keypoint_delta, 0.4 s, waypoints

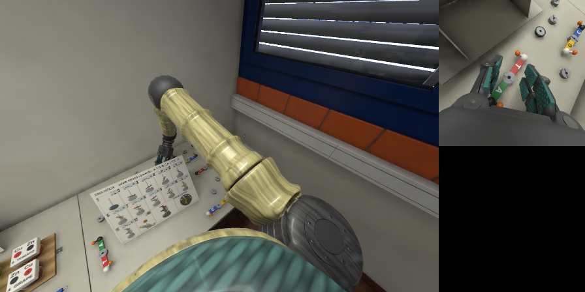R -380 759 602, -27 76 -59, -91 0 42, 46. Base. Head -42 43. Camera 841, 0 68 73, 100 0 0

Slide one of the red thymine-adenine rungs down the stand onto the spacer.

R492545490498500501499500502 B500500500
